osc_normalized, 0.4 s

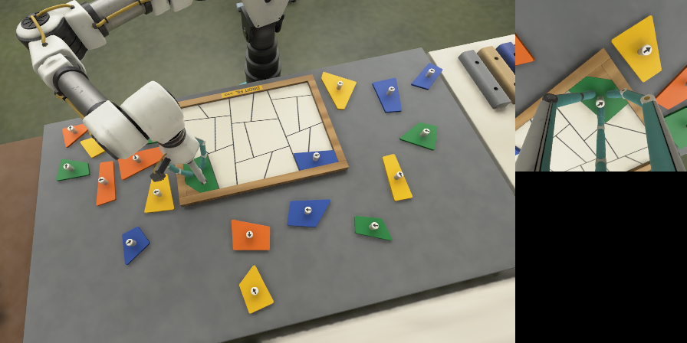R 486 -411 29, 0 2 -100, -98 -21 0, 27, tips 0 -20 199, 17 10 199, -18 10 200. Base. Camera 814 -352 700, -36 12 -92, 41 91 -4

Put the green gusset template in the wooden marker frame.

[-0.017, -0.023, 0.174, 0.000, 0.000, 0.000, 0.67, 0.000, 0.000, 0.000, 0.000, 0.000, 0.000, 0.000, 0.000, 0.000, 0.000, 0.000, 0.000]
